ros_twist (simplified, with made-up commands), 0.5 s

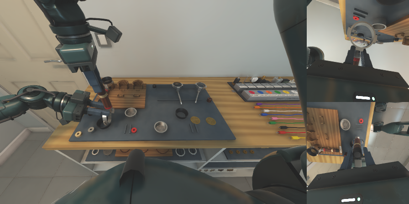R 395 121 275, 3 1 -100, -99 -16 -3, 33. L 401 132 150, 0 -90 -44, 100 0 1, 20. Base. Camera 111 -12 457, 71 -10 -70, -14 -99 0

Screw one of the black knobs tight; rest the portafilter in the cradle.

right_twist: {linear: {x: 0.001, y: -0.005, z: 0.038}, angular: {x: 0.00, y: 0.00, z: 0.01}}
right_gripper: {position: 0.039}
left_twist: {linear: {x: 0.013, y: -0.001, z: -0.003}, angular: {x: 0.07, y: -0.07, z: -0.08}}
left_gripper: {position: 0.000}
cmd_vel: {linear: {x: 0.000, y: 0.000}, angular: {z: 0.000}}
